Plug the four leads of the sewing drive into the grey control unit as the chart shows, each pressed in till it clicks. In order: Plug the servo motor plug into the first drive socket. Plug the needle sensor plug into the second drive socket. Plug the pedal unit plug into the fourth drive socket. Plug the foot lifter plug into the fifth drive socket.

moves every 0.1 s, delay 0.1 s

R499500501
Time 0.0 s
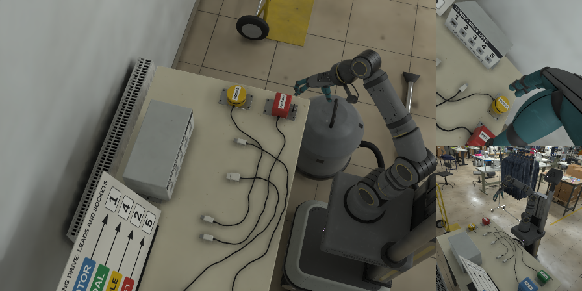C565 R569827442500600500404500526081t513490603i518589604m503590605e634821383

B505499500
B518496500
B533493500
B544491500
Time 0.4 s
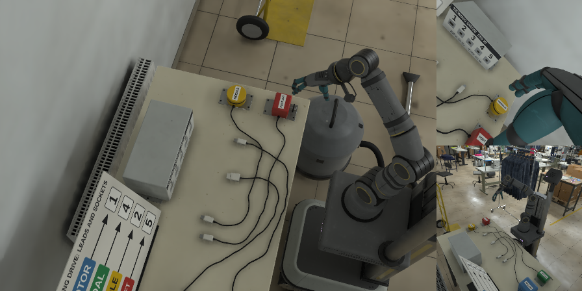C565 R563827445500600501404500526081t513490603i518589604m503590605e627821387

B547491500
B542492500
B530494500
B514497500
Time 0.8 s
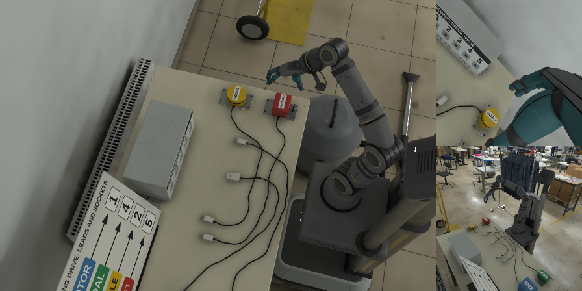C565 R546827453500600500404500526081t513490603i518589604m503590605e611821395

hold
hold
hold
hold
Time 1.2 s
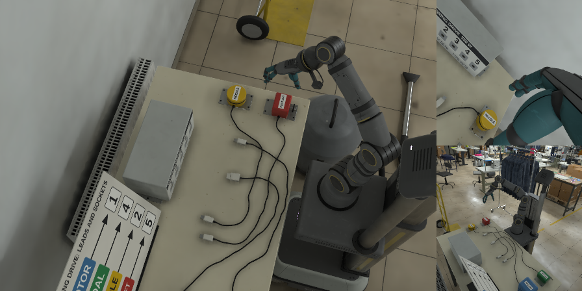C565 R547827453500600500404500526081t513490603i518589604m503590605e611821395

hold
hold
R494509494502493501500t500505501i500495501m500494500
R489518487503487502500t500511501i500489501m500489500
R485525481504481502500t500511501i500488501m500488500
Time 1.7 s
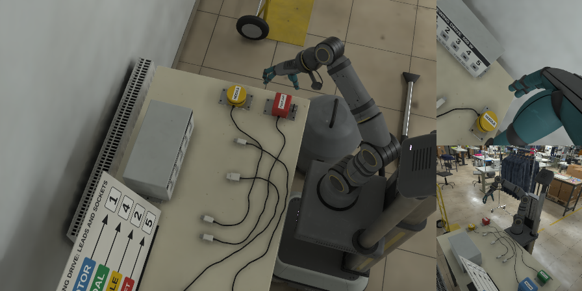C565 R545829452499600502402498520077t513494604i518583605m503584605e612821393

R484527479505480502500t500512500i500489500m500488500
R483528479505479503500t500511500i500489500m500488500
R483528479505479503500t500511500i500490500m500489500
R483528479505478503500t500510500i500494500m500496500
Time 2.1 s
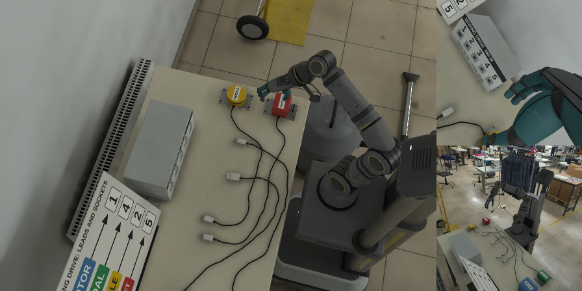C565 R540839444494600507400495495048t513508605i518569606m503569605e616822391

R484528479505478503500t500501500i500499500m500499500
R483528478505478503500t500501500i500498500m500498500
R483528479505479503500t501515497i500488498m500493499
R483528479505479502500t500501500i500499500m500498500
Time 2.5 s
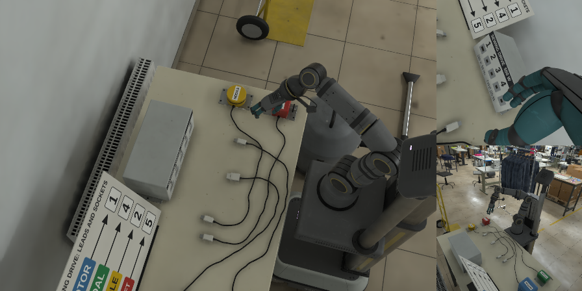C565 R535848437489599511404493472042t513512605i518566606m503567605e618823390

R484528479504479502500i500502500
R484528479505478503500
R484528479505478503500t500497500
R483528479505478503500
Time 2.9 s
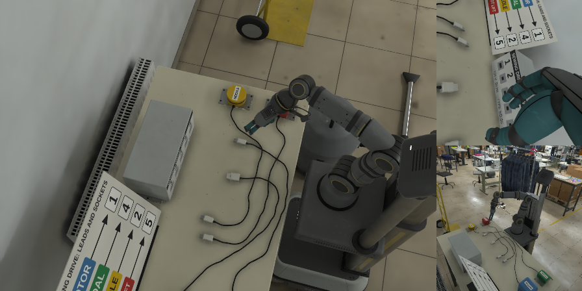C565 R528859429482597514417492445040t513513605i518566605m503566605e619823393

R483529480505479503500
R484529480504479503500
R484529480505479503500
R484529480505479503500
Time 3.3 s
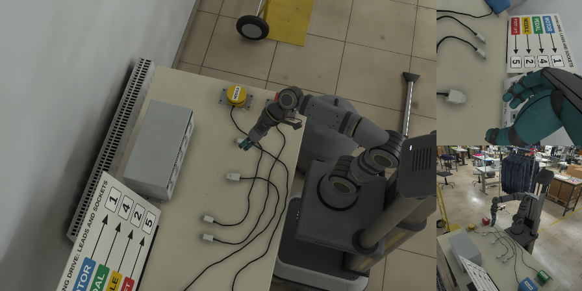C565 R523868422476596514432493427040t513513604i518566605m503566605e617822395

R485530481505479503500
R486531482505478503500
R487532483505478502500
R488534485505479502500
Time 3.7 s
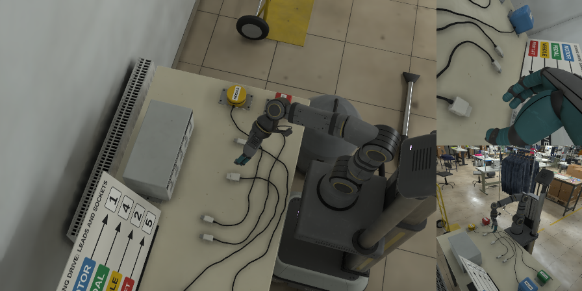C565 R518880414468594512457497410040t513513604i518566605m503566605e610821400

R489535487504481502500
R492535490503487502500
R495533493
R497523497
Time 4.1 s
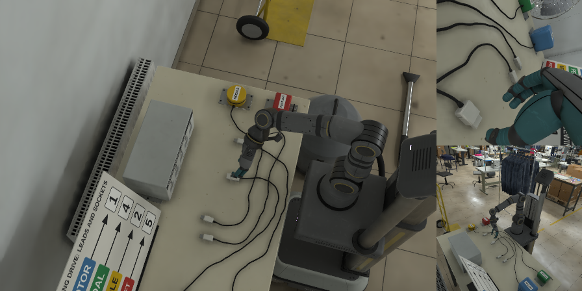C565 R515890410464593510473500404040t513513604i518566605m503566605e604820403

hold
hold
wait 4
R499499501
hold
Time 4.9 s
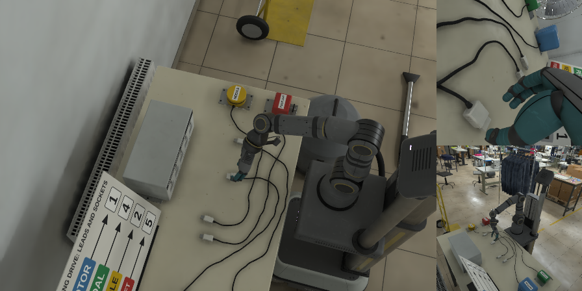C565 R514895410464593510473500404040t513513604i518566605m503566605e602820404

hold
hold
R500508500499497500500t500502500i500497500m500497500
R499515499499494500500t500506500m500498500
R499523499499492500500t500502500i500498500m500498500
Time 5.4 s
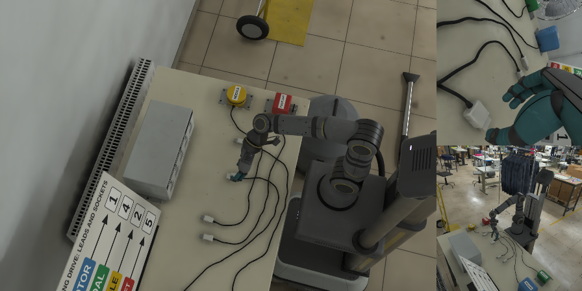C565 R514896410464593509475500403038t513514604i518564605m503564605e602820404

R499524499500493500500t500507499i500496499m500498499
R500523500500495500500t500499500i500499500m500499500
R500519500i500501500
hold
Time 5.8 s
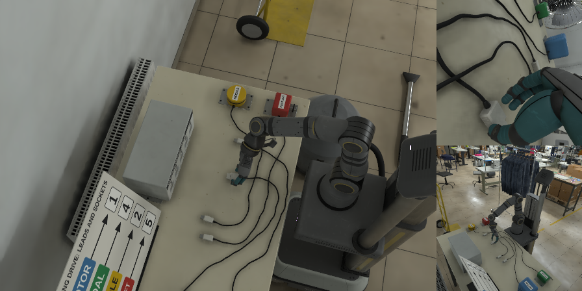C565 R514904409463593506483500402032t513518604i518562605m504563605e596821406

R500505500i500501500
hold
Rt500502500i500498500m500497500
R500500501t500505500i500495500m500495500
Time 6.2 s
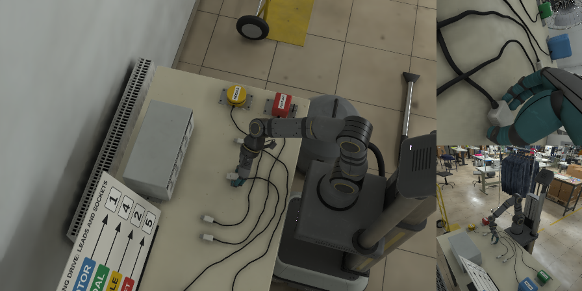C565 R514906409463593506483500401034t513516604i518563605m504563605e594821407

Rm500495500
Rt500504500i500495500m500495500
Rt500504500i500495500m500495500
Rt500504500m500495500
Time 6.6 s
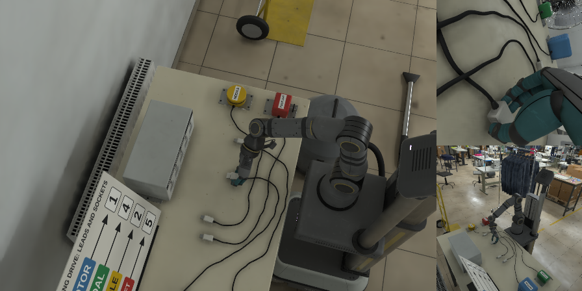C565 R514906409463593506483500401024t513520604i518557605m504557606e594821407

Rt500501500i500499500m500499500
Rt501509498i500496499m500497499
Rt501517495i500491497m500495497
Rt502522493i499487496m500493497
Rm500493497
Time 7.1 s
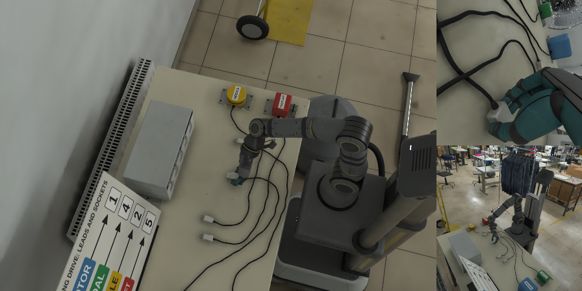C565 R514906409463593506483500401021t513522604i518556605m503556605e594821407

Rt502521493i499486496m500491497
hold
hold
hold
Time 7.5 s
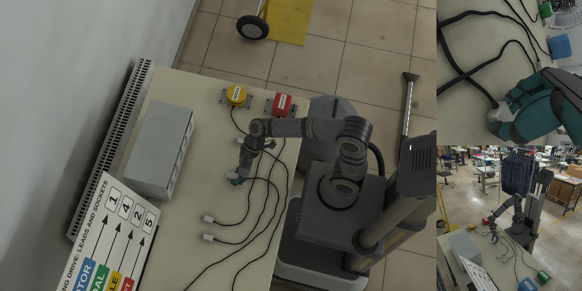C565 R514906409463593506483500401020t513522604i517555605m503555605e594821407

R498488500
R493478498
R480472492500501500500
R466474486500503500500
R454482480500504500500
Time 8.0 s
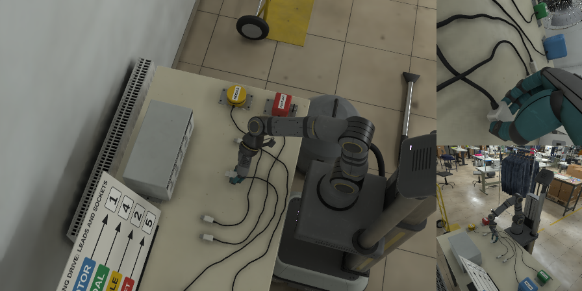C565 R510899407463593506482500402020t513522604i517555605m503555605e594821406

R448490477500504500500
R445496476500504501500
R444499476500505501500
R444499477t501521493m501492497
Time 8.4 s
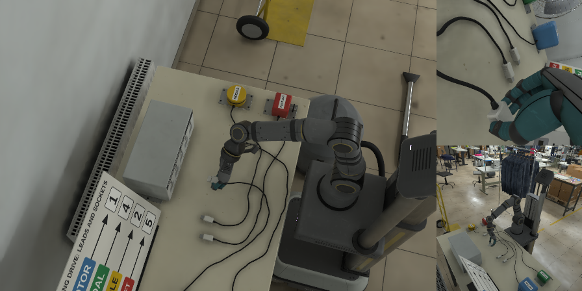C565 R495896400464593508478500402020t513522604i517555605m503555605e586823407

R447500481499503501500
R455500490
R465500499
R479500503
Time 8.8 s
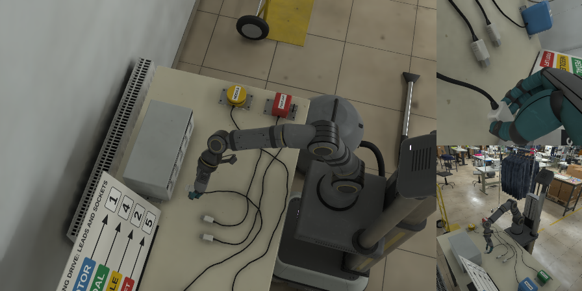C565 R475896393464593509474500403020t513522604i517555605m503555605e570831408

hold
hold
hold
hold
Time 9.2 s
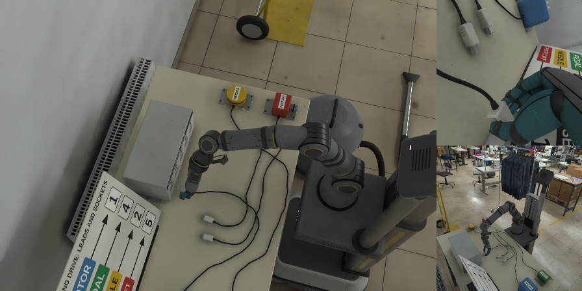C565 R472896393464593509474499403020t513522604i517555605m503555605e568832408

R498499501501501500500
R495500502
R493500503
R493500503
R493500503
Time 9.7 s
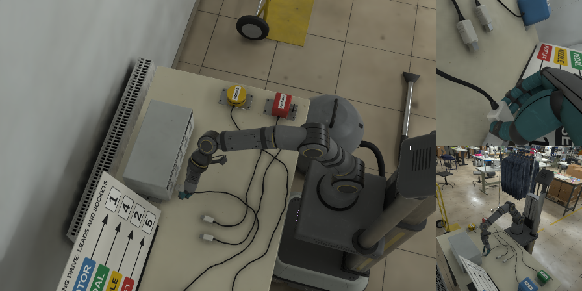C565 R470896393464593510473500404020t513522604i517555605m503555605e567833408

R494500503
R494500503
R495500503
R495499502
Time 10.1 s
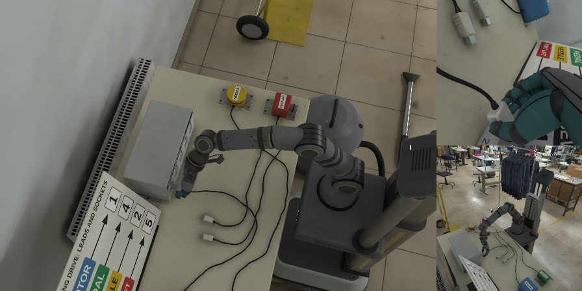C565 R468896394464593510473500404020t513522604i517555605m503555605e565834408

R495499502
hold
hold
Rt499521492
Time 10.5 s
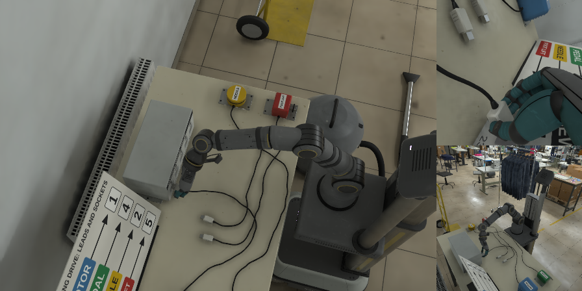C565 R466896394464593510474500404020t513522604i517555605m504555605e564835408

hold
hold
R497500504500502500500t501531487i500479492m500489496
R496500506499503499500t503538481i499474488m500486494
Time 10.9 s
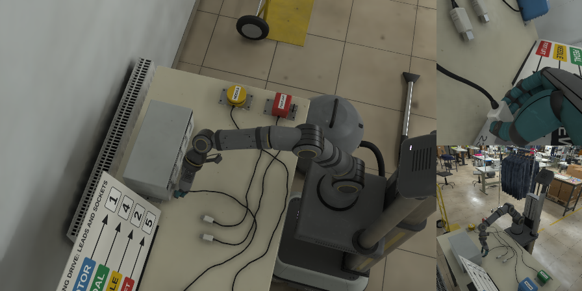C565 R466896394464593510474500404020t513522604i517555605m503555605e564835408

R495500508499504499500t503538480
R494500508499504499500t504540479m501484493
R494500508i497474488
R494501508
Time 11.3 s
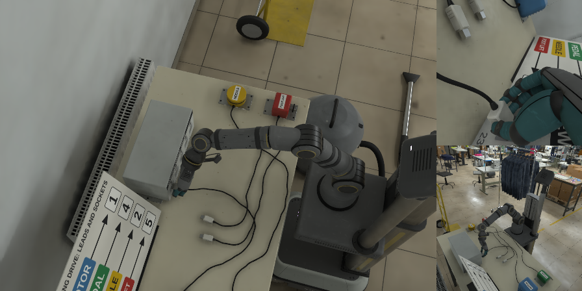C565 R466896395466593510470499405019t512523604i519554605m505556605e563836409

R493501508
R493501509
R492501509
R491501509
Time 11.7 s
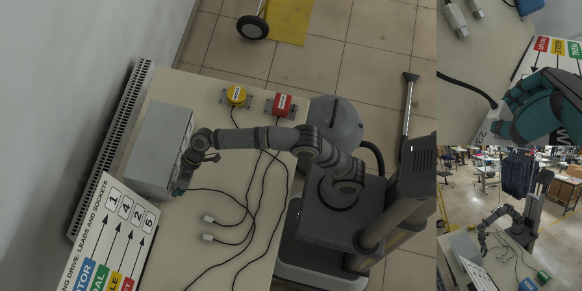C565 R465896396466594510470499405019t512524604i518555605m505556605e562837409

R491501509
R493501509
R493501509501502501500
R494501509
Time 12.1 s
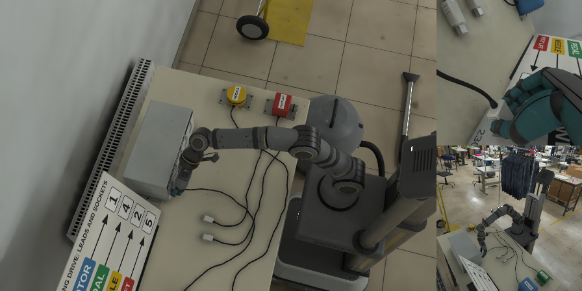C565 R464896396466594510470499405019t513524604i518555605m505556605e561838409

R495501508t505538479i498473487
R497501506t503531486i499479491m499487495
R499501505501501501500t501511497i499492498m499495499
R500501504t499499500i499500500m500499500
R500501503501500500500t499498500i499501500m500501500
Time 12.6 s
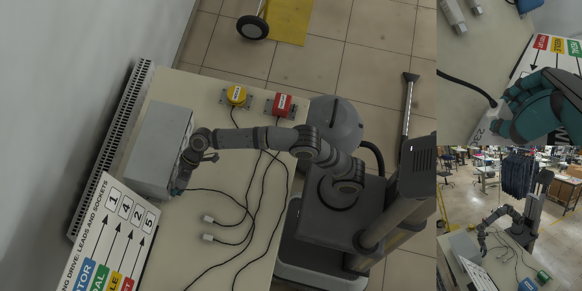C565 R464896396465593510470499405021t514524604i520557606m505558606e562837409

Rt500498500i499501500
R500501503t500497500i499501500m500501500
Rt500494500i499504499m500504499
Rt500493500i499505499m499506499
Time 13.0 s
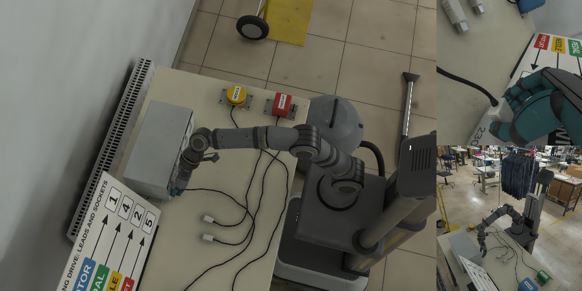C565 R464896396466593511470500405027t513521604i519560606m505561606e562837409

Ri499505499m499505499
R501498500i499503500
R505488497t500497500i500502500
R511479493t500502500i500498500m499497500
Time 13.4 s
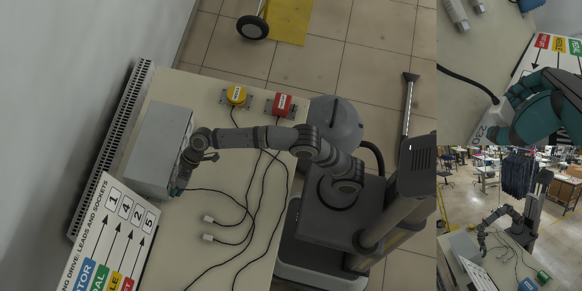C565 R464896397466593511469500405038t513515604i518565605m504566605e562836409

R522476483500502500500t500504500m499499500
R531482473500503500500t501515498i500491499m500496499
R537494465500504501500t499500500i500499500m500499500
R539505461500505501500t500510498i500493499m500495499
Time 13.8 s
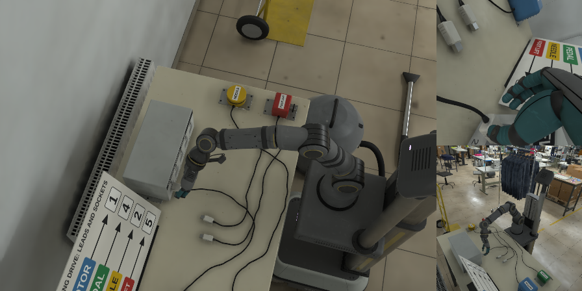C565 R470889392465593512468500405031t513519604i518562605m503564605e569831406

R539512460500505500500t499494501i500502501m500499501
R538514461501505500500
R533513467
R526510474500503500500
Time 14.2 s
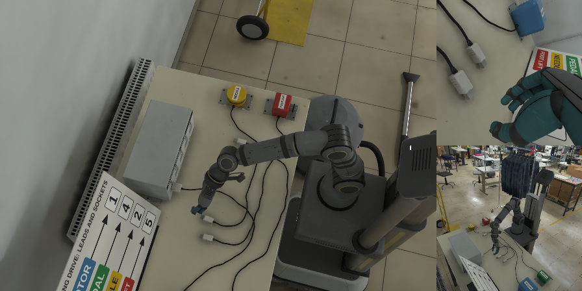C565 R486893377465593515462500408030t512519604i518561606m503562605e585823402

R516506484
hold
hold
hold
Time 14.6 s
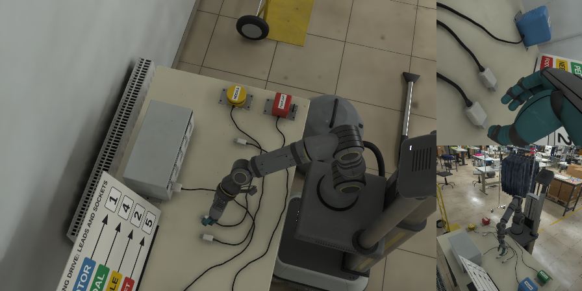C565 R491895371465593515460500409032t512517604i518561606m503562606e588822401

R499507500t500502500i500498500m500497500
R499515499500499499500t501505499i500495499m500497499
R499522498t500502500i500498500m500498500
R500524498t501505499i500496499m500498499
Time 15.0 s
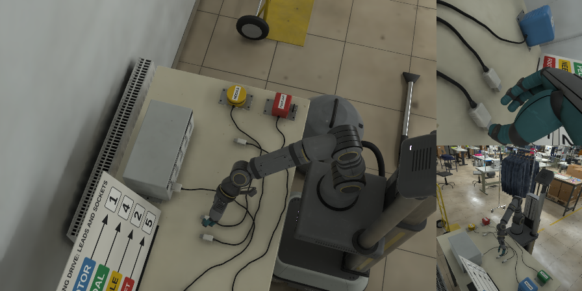C565 R491899371466593515460500408026t513520604i518558605m503560605e586823401

R500522499t500499501i500501500m500499500
R500518501
R500511501
Rt500499500
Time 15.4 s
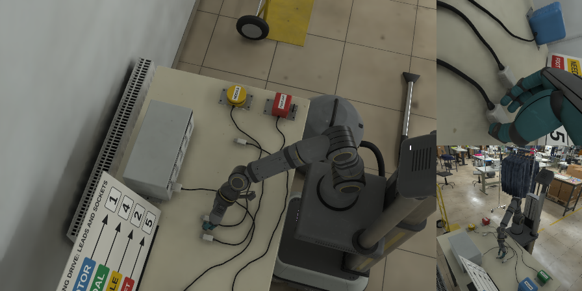C565 R491906371466593515461500408026t513520605i518559605m503559605e583824401

hold
Rt500504500i500498500m500498500
Rt500506500i500496500m500495500
Ri500496500
Rt500505500i500496500m500495500
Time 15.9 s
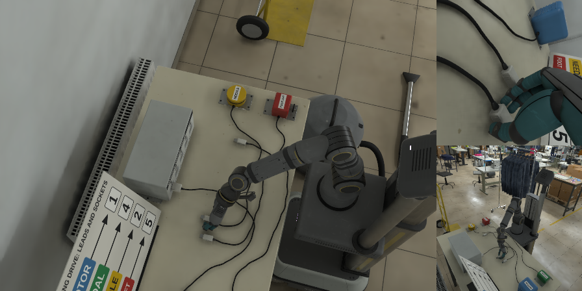C565 R491906370466593515460500408020t513523605i518556605m503556605e583824401

Rt500505500i500496500m500495500
Rt500501500i500496500m500497500
Rt500502500i500499500m500499500
Rt501510497i500495499m500497499
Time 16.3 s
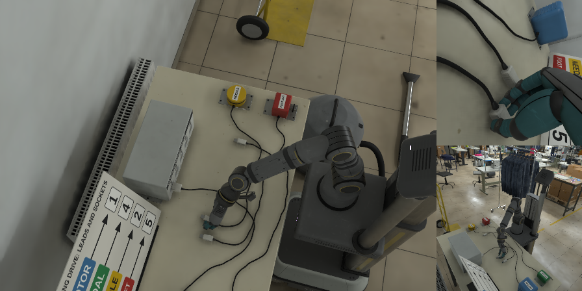C565 R491906370466593515461500408015t513525605i518553606m503553606e583824401

Rt502519493i499491496m500495497
Rt502523491i499487495m500493496
hold
Ri500486495m501491497
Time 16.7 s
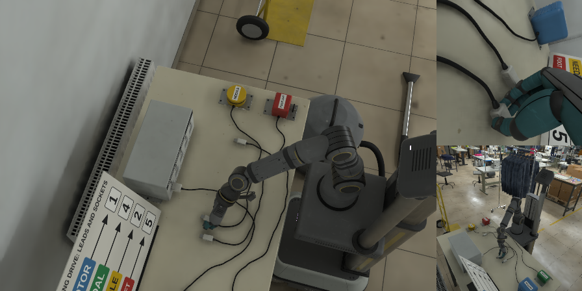C565 R491906370466593515461500408012t513528604i517553605m503553605e583824401

hold
hold
R500489501
R500477502
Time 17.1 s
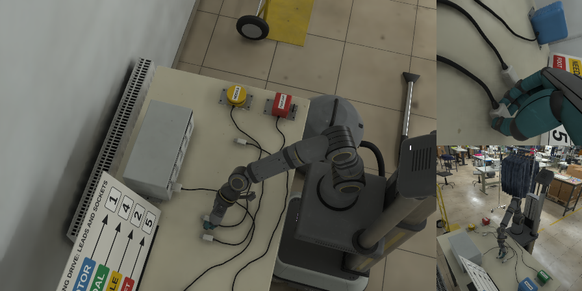C565 R491905370466593515461500408012t513528604i518553605m504553606e583824401

R499462505500499500500
R498455511500497500500
R496460526500496500500
R494471541500495500500
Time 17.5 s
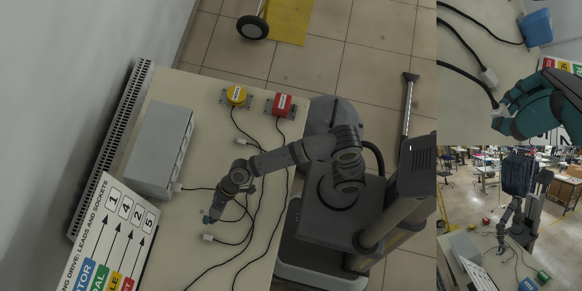C565 R491892374465593514463500407012t513528604i518553605m504553606e588823402

R492484553500494500500
R491493557500494500500
R490499559500494500500
R488504557500494500500
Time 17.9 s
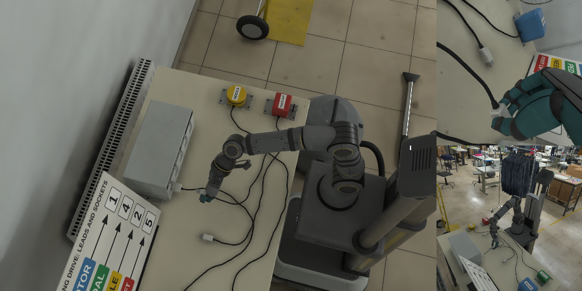C565 R487888392465593512470501405012t513528604i518553605m504553606e584824405

R482515546
R476524533500497500500
R473523520
R475514512
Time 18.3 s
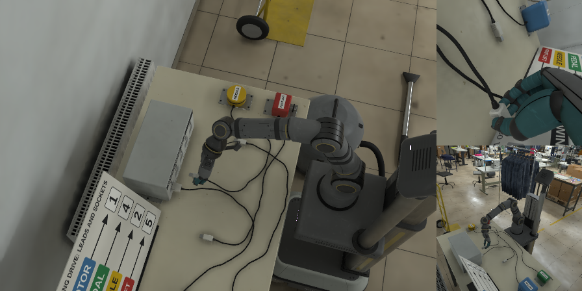C565 R481893405464593510474500403012t513528604i518553605m504553606e577827409

R484506506
hold
hold
hold
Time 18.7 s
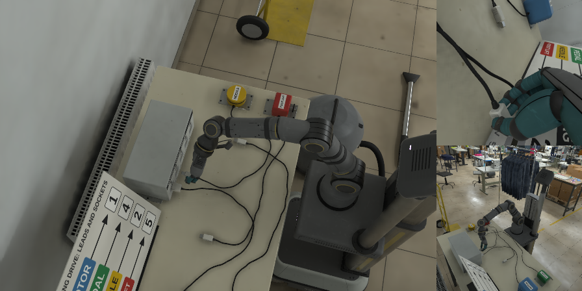C565 R475896406464593510474501403012t513528604i518553605m504553606e570831411

R500499501
hold
R499499502
R497499503
R495499504499500500500
R493499504
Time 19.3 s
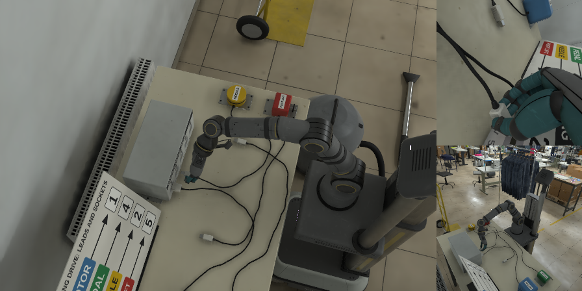C565 R475896407464593510474500403012t513528604i518553605m504553606e569832411

R493499503
R493499503
R494500502
R494500502
